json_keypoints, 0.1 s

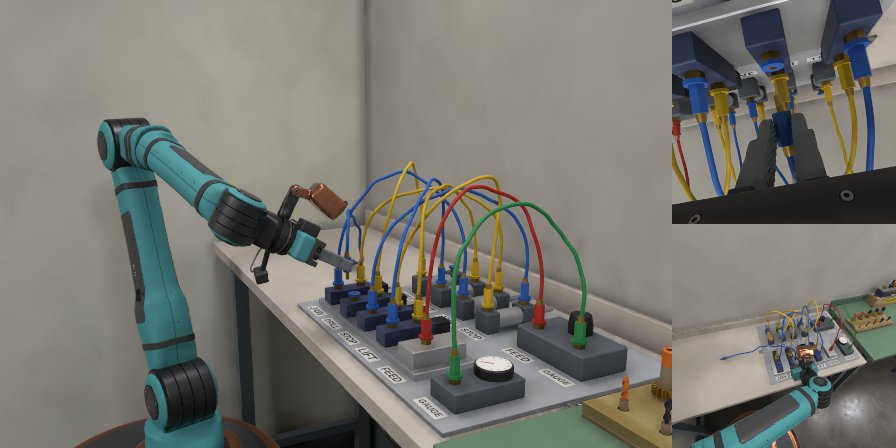R 436 -178 126, 80 35 -48, -40 92 0, 15. Camera 443 -1340 453, -2 98 -21, 100 1 -2
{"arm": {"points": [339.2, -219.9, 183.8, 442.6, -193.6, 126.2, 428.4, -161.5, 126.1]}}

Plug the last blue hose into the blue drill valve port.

{"arm": {"points": [353.0, -214.4, 166.7, 453.6, -181.7, 109.1, 445.6, -163.4, 109.1]}}
